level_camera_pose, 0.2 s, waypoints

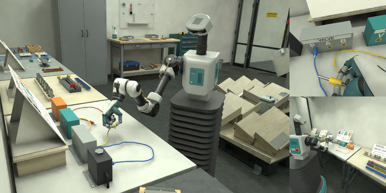R -127 534 1107, 40 74 -54, -91 37 -17, 2, tips 17 34 106, 19 58 108, 6 45 63, -10 43 56, -22 42 51. Base. Camera 612, 1 32 95, 100 -3 0
R468633527540574446409537483002t500500500i500500500m500500500r500500500l500500500 B500500500

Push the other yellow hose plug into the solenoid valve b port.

R466634527532574441408540499000t503519489i504481488l501499499
